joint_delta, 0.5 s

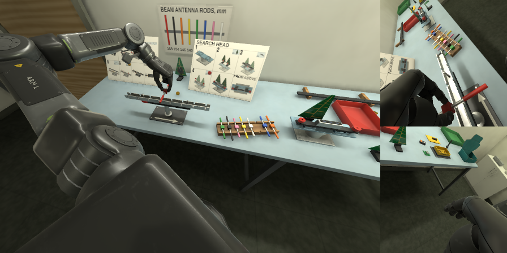R joints 64 124 -51 127 -89 61 -144, 278 -503 255, 1 1 -100, 92 -38 0, 96, tips 15 -12 123, 21 106 124, 4 106 125, -13 107 122, -28 104 102. L joints 34 106 -37 96 133 -68 -66, 333 500 185, -3 6 -100, -58 81 7, 5, tips 15 -33 124, 16 -61 126, 7 -45 63, -10 -42 56, -22 -42 51. Torso joints 298. Base. Head 45 50. Camera 60 54 543, 43 45 -79, 70 -71 -2

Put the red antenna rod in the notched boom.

R499499501500500500500500 L559535370314564369262495t501487495i502514496m500500500r500500500l500500500 B500500500
